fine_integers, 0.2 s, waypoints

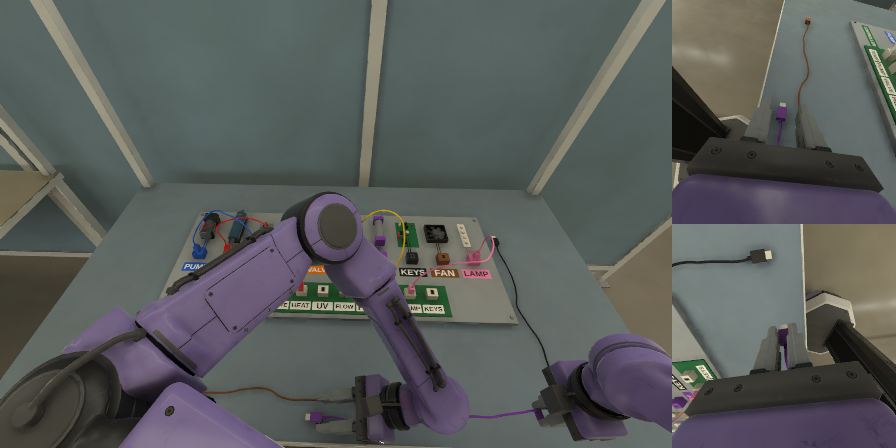R 381 -236 97, 0 0 -100, -89 -46 0, 15. L 222 106 46, -37 78 -50, 91 43 0, 36. Base. Camera 121 35 691, 61 30 -73, 45 -89 0
38079,-23636,9717,-26853,16294,44,1480,22161,10571,4601,-11655,-18309,-6663,3580,0,0,0

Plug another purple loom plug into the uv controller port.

38079,-23636,9719,-26855,16295,40,0,21652,11530,2912,-11887,-18156,-6887,2802,3,0,1
